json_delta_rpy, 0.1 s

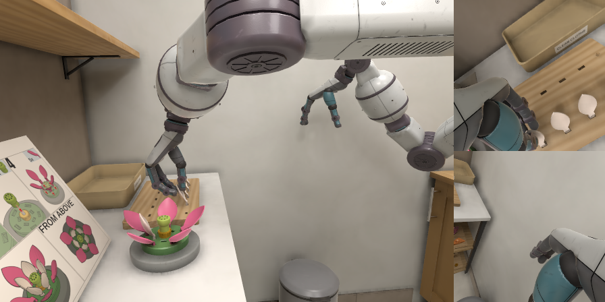R 684 -113 1022, 0 0 -100, 100 0 0, 119, tips 21 -14 152, 30 130 154, 6 130 155. L 794 464 878, -21 -28 -94, -54 -76 35, 4, tips 21 -45 153, 34 -69 155, 9 -71 154. Base. Camera 110 858 1151, 74 -64 -21, -66 -75 -2

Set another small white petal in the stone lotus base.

{"left": {"grip": 0.00, "thumb": {"thumb_x": 0.1, "thumb_y": -1.2, "thumb_z": 0.0}, "index": {"index_x": 0.0, "index_y": 1.1, "index_z": 0.0}, "middle": {"middle_x": 0.0, "middle_y": 1.8, "middle_z": 0.0}}}
